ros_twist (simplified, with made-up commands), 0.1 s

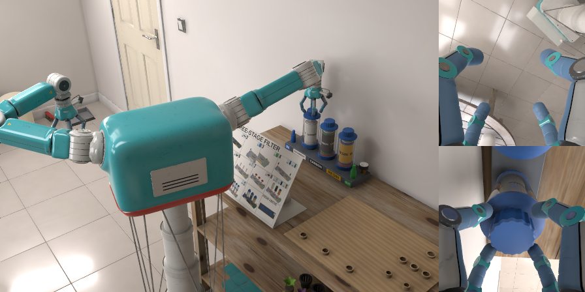R 282 -767 231, 1 0 -100, 46 89 0, 58, tips 0 -35 122, 36 0 123, 0 36 123, -35 0 123. L 355 295 346, 0 0 -100, -9 -100 0, 80, tips 0 46 123, 47 0 123, 0 -47 123, -46 0 123. Base. Camera -1408 338 1259, 80 -30 -52, -38 -92 -5

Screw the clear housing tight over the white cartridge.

right_twist: {linear: {x: -0.003, y: -0.010, z: -0.005}, angular: {x: 0.03, y: -0.04, z: 1.84}}
right_gripper: {position: 0.058}
right_thumb: {thumb_x: 0.000, thumb_y: 0.000, thumb_z: 0.000}
right_index: {index_x: 0.000, index_y: 0.000, index_z: 0.000}
right_middle: {middle_x: 0.000, middle_y: 0.000, middle_z: 0.000}
right_ring: {ring_x: 0.000, ring_y: 0.000, ring_z: 0.000}
left_twist: {linear: {x: 0.000, y: 0.000, z: 0.000}, angular: {x: 0.00, y: 0.00, z: 0.00}}
left_gripper: {position: 0.080}
left_thumb: {thumb_x: 0.000, thumb_y: 0.000, thumb_z: 0.000}
left_index: {index_x: 0.000, index_y: 0.000, index_z: 0.000}
left_middle: {middle_x: 0.000, middle_y: 0.000, middle_z: 0.000}
left_ring: {ring_x: 0.000, ring_y: 0.000, ring_z: 0.000}
cmd_vel: {linear: {x: 0.000, y: 0.000}, angular: {z: 0.00}}
